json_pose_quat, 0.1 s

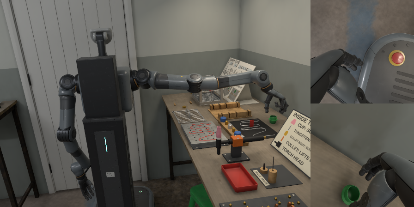R -39 -947 895, -7 6 -100, -5 -100 -6, 62, tips 17 7 124, 27 85 125, 6 86 125, -13 40 66. L 71 200 319, -40 -65 -65, -47 -47 75, 96, tips 17 13 122, 29 -106 123, 6 -107 125, -18 -107 121. Base. Camera -1381 -318 1440, 95 3 -32, 1 -100 -7
{"right": {"position": [-0.039, -0.947, 0.895], "rotation": [0.030, -0.998, 0.026, 0.038], "gripper": 0.062, "thumb": [0.017, 0.007, 0.124], "index": [0.027, 0.085, 0.125], "middle": [0.006, 0.086, 0.125], "ring": [-0.013, 0.040, 0.066]}, "left": {"position": [0.071, 0.200, 0.319], "rotation": [0.409, 0.854, -0.312, -0.083], "gripper": 0.096, "thumb": [0.017, 0.013, 0.122], "index": [0.029, -0.106, 0.123], "middle": [0.006, -0.107, 0.125], "ring": [-0.018, -0.107, 0.121]}, "base": [0.000, 0.000, 0.000]}

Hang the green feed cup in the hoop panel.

{"right": {"position": [-0.040, -0.946, 0.884], "gripper": 0.054, "thumb": [0.017, 0.012, 0.124], "index": [0.026, 0.079, 0.125], "middle": [0.006, 0.080, 0.125], "ring": [-0.013, 0.041, 0.066]}, "left": {"position": [0.071, 0.200, 0.320]}}
